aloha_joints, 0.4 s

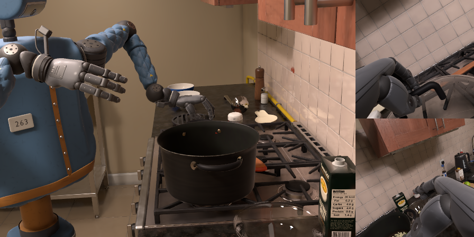R joints 68 19 -52 137 29 -90 116, 418 49 374, 23 83 -51, 97 -19 12, 96, tips 17 -13 122, 29 106 124, 6 107 125, -18 107 121. L joints 69 125 -121 135 -37 -53 138, 251 592 108, 47 27 -84, -59 -61 -53, 3, tips 16 -37 122, 24 -57 124, 6 -55 124, -13 -56 121. Torso joints 449. Camera 1196 -502 570, -68 67 -30, 72 70 -6
[1.210, 2.175, -2.106, 2.357, -0.647, -0.918, 2.401, 0.03, 0.016, -0.037, 0.122, 0.024, -0.057, 0.124, 0.006, -0.055, 0.124, -0.013, -0.056, 0.121, 1.190, 0.340, -0.909, 2.383, 0.499, -1.573, 2.020, 1.00, 0.017, -0.013, 0.122, 0.029, 0.106, 0.124, 0.006, 0.107, 0.125, -0.018, 0.107, 0.121, 0.449]

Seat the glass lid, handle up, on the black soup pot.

[1.194, 2.199, -2.070, 2.381, -0.623, -0.906, 2.382, 0.00, 0.022, -0.072, 0.103, 0.023, -0.037, 0.114, 0.006, -0.045, 0.119, -0.014, -0.052, 0.119, 1.188, 0.342, -0.909, 2.385, 0.499, -1.572, 2.020, 1.00, 0.017, -0.013, 0.122, 0.029, 0.106, 0.124, 0.006, 0.107, 0.125, -0.018, 0.107, 0.121, 0.450]
